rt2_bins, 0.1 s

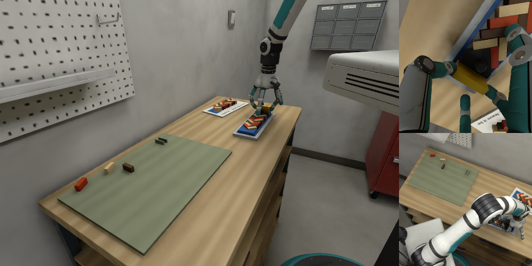R 584 124 874, 0 0 -100, 87 50 0, 55, tips 0 -35 147, 90 -29 144, 22 32 146, -19 26 145, -90 -29 144. Base. Camera -266 585 1207, 88 -16 -45, -20 -98 -3

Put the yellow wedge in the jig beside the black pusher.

0 128 128 128 128 128 128 164 128 127 128 128 128 128 128 129 128 128 128 128 128 128 128 128 128 128
